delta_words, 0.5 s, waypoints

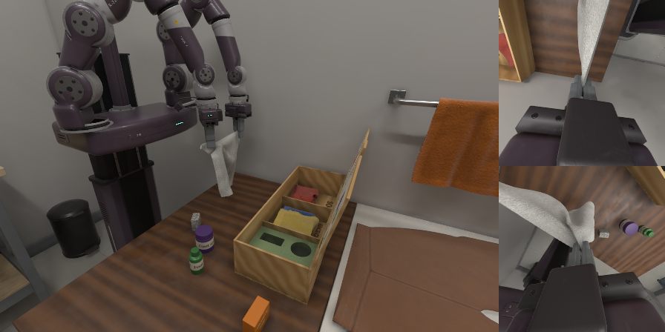R -134 261 771, 2 100 1, 31 0 -95, 5. L -43 274 928, 1 100 0, -86 1 50, 7. Base. Camera 532, 0 41 91, 100 1 0

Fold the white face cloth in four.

R left 5 down 16 away 3 tipaway 0 close 1 L left 5 down 15 away 2 tipaway 0 close 3 B500500500
